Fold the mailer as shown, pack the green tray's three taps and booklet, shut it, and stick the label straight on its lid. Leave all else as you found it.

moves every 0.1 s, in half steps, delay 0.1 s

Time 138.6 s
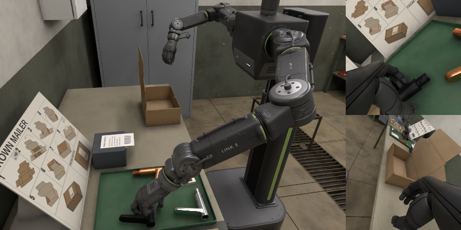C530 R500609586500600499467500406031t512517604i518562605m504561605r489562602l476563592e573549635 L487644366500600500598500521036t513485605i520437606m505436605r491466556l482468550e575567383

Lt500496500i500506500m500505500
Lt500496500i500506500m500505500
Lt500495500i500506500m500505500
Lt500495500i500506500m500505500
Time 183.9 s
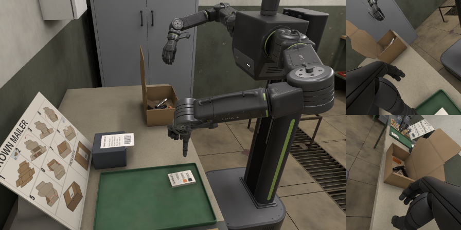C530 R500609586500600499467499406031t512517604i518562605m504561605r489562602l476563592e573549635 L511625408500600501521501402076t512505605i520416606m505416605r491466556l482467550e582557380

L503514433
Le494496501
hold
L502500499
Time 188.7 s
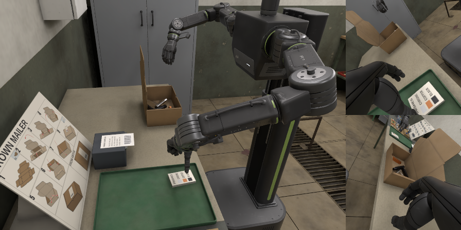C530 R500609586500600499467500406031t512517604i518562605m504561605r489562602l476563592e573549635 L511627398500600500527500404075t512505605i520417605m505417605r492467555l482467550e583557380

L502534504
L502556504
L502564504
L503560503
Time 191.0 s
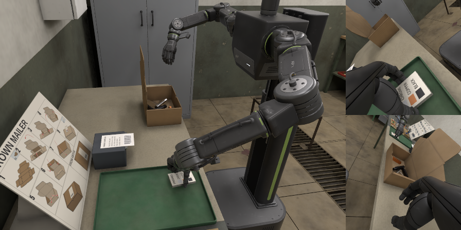C530 R500609586500600499467499406031t512517604i518562605m504561605r489562602l476563592e573549635 L511645399500600500527500404054t512495605i520429605m505428605r492466555l483467550e578565382

Li500499500m500505500
Lt500499500i500501500m500501500
Lt501491500i500505500m500502500r500500499l500500499
Lt501483499i499508499m500505499r500500497l500500498
Lt501480498i499509499m500508498
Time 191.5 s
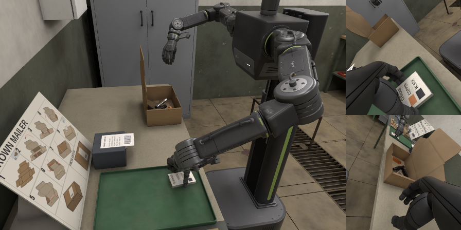C530 R500609586500600499467499406031t512517604i518562605m504561605r489562602l476563592e573549635 L511645399500600500527500404051t513494605i520430605m505430605r492466554l482467549e578565382

Lt501482498l500500498
Lt501481498i500510499m500510498r500500498l500500498
Lr500500498
Lr500500498l501499498
hold
Lr500500498l500500498
L501486502e497488499
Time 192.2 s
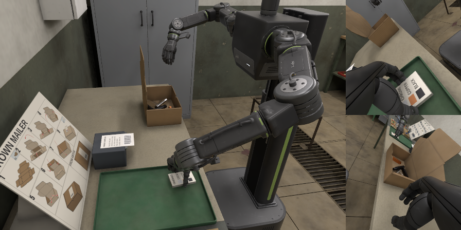C530 R500609586500600499467499406031t512517604i518562605m504561605r489562602l476563592e573549635 L511645399500600500527500404050t513493605i520431605m505431605r492466550l483466545e578565382

L502458504
L498424514r499499498l500499499
L495396533
L491386554
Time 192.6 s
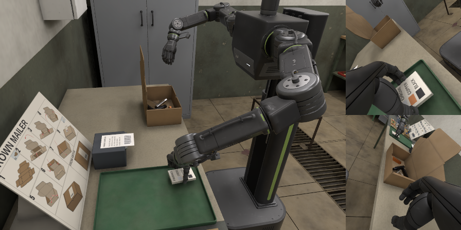C530 R500609586500600499467500406031t512517604i518562605m504561605r489562602l476563592e573549635 L511640399500600500527500404050t513493605i520431605m505431605r492466549l482466544e579562381

L488386573
L488402591
L487422609e486474502
L487448624e468478507
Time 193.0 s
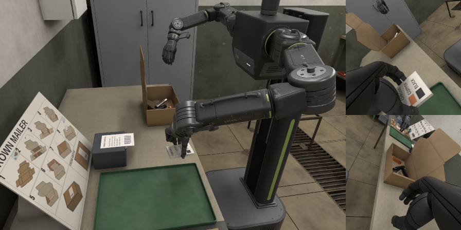C530 R500609586500600499467500406031t512517604i518562605m504561605r489562602l476563592e573549635 L508620412500600499527500404050t513493605i520431605m505431605r491465548l482466543e582555380

L488472632e453484512
L488488636e444490521
L489496638e433492525
L484498636e422488532
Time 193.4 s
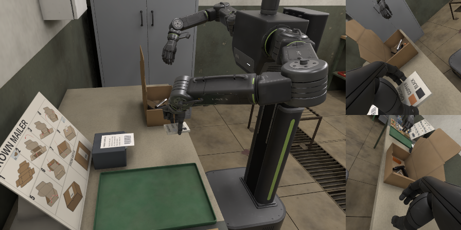C530 R500609586500600499467500406031t512517604i518562605m504561605r489562602l476563592e573549635 L506615434500600499527499404050t513493605i520431605m505431605r491465548l482466543e573552383

L481500635
L477500631
L474502630
L471502627e407492563
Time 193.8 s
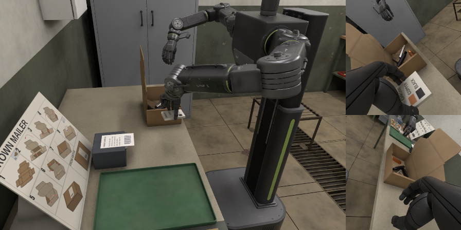C530 R500609586500600499467500406031t512517604i518562605m504561605r489562602l476563592e573549635 L503615454500600499527499404050t513493605i520431605m505431605r491465548l482466543e563551388

L468502626e409488571
L467502624e412488578
L467504624e415494586
L465502623e420494592
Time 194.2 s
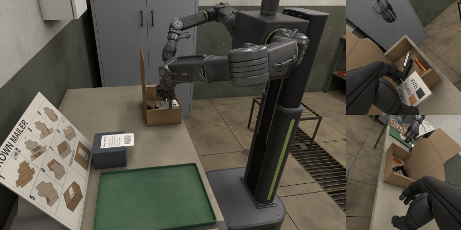C530 R500609587500600499467500406031t512517604i518562605m504561605r489562602l476563592e573550635 L496615477500600500527499404050t513493605i520431605m505431605r491465548l482466543e544549402

L465502623
L465502623
L467502624
L470514614e448514604
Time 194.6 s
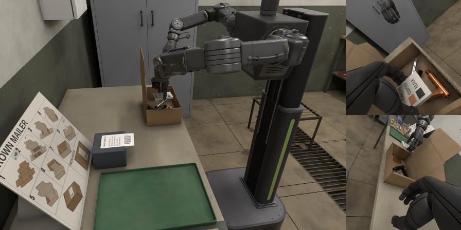C530 R500609587500600499467500406031t512517604i518562605m504561605r489562602l476563592e573549635 L491616495501600499527499404050t513493605i520431605m505431605r491465548l482466543e535548414

L475538596e457530596
L482566567e471542574
L490588537e483558551
L495590513e493560529
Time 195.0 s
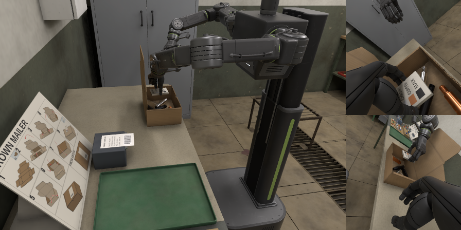C530 R500609587500600499467499406031t512517604i518562605m504561605r489562602l476563592e573549635 L486623514501600499527499404050t513493605i520431605m505431605r491465548l482466543e526554432

L498580501e496554521
L501566497
L502552499
L504538498
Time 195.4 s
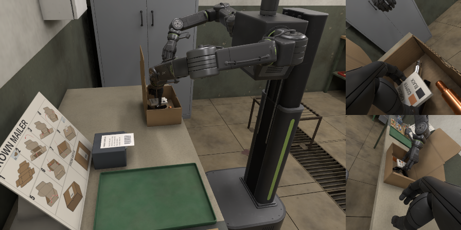C530 R500609587500600499467499406031t512517604i518562605m504561605r489562602l476563592e573549635 L485636515500600500527500404050t513493605i520431605m505431605r491465548l482466543e526562435

hold
L504508498
hold
hold
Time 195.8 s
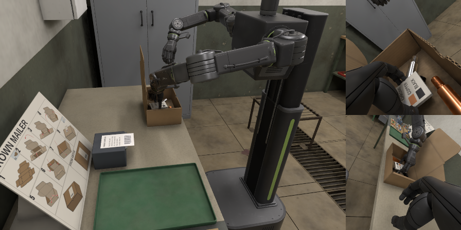C530 R500609587500600499467499406031t512517604i518562605m504561605r489562602l476563592e573549635 L485640515500600500527500404050t513493605i520431605m505431605r491465548l482466543e526564435

hold
L502498499t500486499i499507500m500507500r500499500
L502496499t500495500i500502500m500502500
Lt500501500i500499500m500499500r500501500
L502492499t500501500i500499500r500501500
L504472498t500502500i500498500m500498500
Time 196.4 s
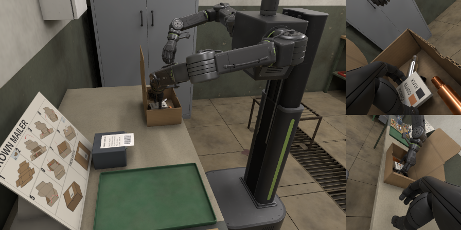C530 R500609587500600499467499406031t512517604i518562605m504561605r489562602l476563592e573549635 L485639515500600500527500404053t513495605i520429605m505429605r491465548l482466543e526564435

R502494495498502501500 L503446497t500502500i500498500m500498500
R492476477493514505500 L503414497t500505500i500493500m500494500r500500501l500500501e500446485
R481456456489526509500 L504396489502498499500t500505500i500492500m500492500r500501502l500500502e502432475
R471442439485536511500 L513398461507492501500m500494500r500501505l500501502
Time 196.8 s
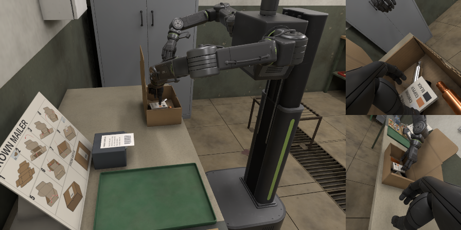C530 R499607585499600497463497407031t512517604i518562605m504561605r489562602l476563592e573549635 L485630514500600500527500404061t513498605i520424605m505425605r492466548l482466544e526559433

R468436433483540512500 L524418426512482501500r500500504l501502503
R467434429481542513500 L531448392517474503500r500500502l501502503
R468432429480542513500 L537474372519468503500r500500502e568468378
R469434430480542513500 L542490363521466504500e583480376
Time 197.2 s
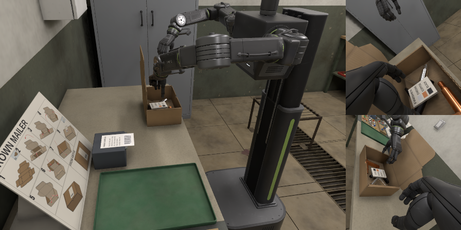C530 R493597574491599490443486419031t512517604i518562605m504561605r489562602l476563592e573549635 L488617503498600507537507407068t512501605i520420605m506421605r492466552l482468548e531548421

R470438437481538513500 L544494362521466504500r500500502l500500501e598488376
R480456454487528510500 L545494364523466503500l500500501e609506382
L545496364523466503500l500500501
R498490490 L542496363523466503500r500500501e636536396
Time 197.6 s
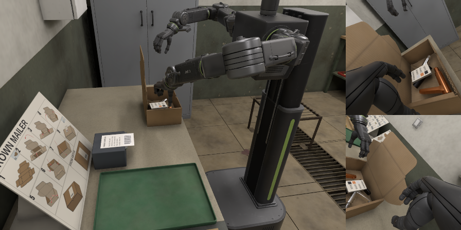C530 R488588564481597483429475434031t512517604i518562605m504561605r489562602l476563592e570549635 L496616478492598520556521420068t512501605i520420605m506421605r492467555l482468549e552547395

L539498367523464503500l500499501e640540412
L529498382523462503500e631540429
L516496399523460503500e613538454
Re496506500 L504494420524460505500e589536469
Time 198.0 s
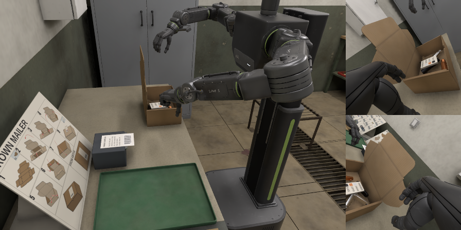C530 R488587563481597483429474435031t512517604i518562605m504561605r489562602l476563592e569549635 L501615459485594529569531435068t512501605i520420605m506421605r492467555l482467550e569552384

L495494434524460505500
L487494447524460505500
L483494453526460504500
L481494458527460506500
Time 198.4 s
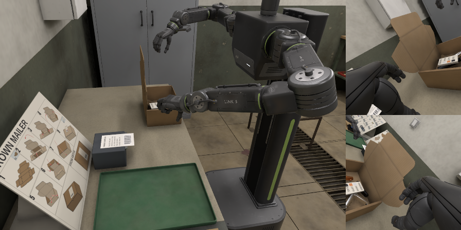C530 R488587563481597483429474434031t512517604i518562605m504561605r489562602l476563592e569550635 L499614448474588539582541460068t512501605i520420605m506421605r492467555l482467550e585560380

L480492461527460506500
L478492464525458507500
L474492466525458507500
L473492468525458507500
